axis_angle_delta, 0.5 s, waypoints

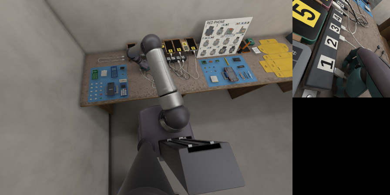R 600 73 -5, 0 0 -100, -24 -97 0, 15, tips 17 26 106, 17 68 107, 6 43 74, -10 40 66, -21 39 59. Base. Camera -2 147 793, 36 -5 -93, -13 -99 0

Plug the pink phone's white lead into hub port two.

position: 0.0 0.0 -0.3; rotation: 0.31 0.03 0.95 0.6; gripper: 0.7; thumb: 0.0 0.5 0.0; index: 0.0 -0.6 0.1; middle: 0.0 0.0 0.0; ring: 0.0 0.0 0.0; little: 0.1 0.0 -0.1
base: 0.0 0.0 0.0
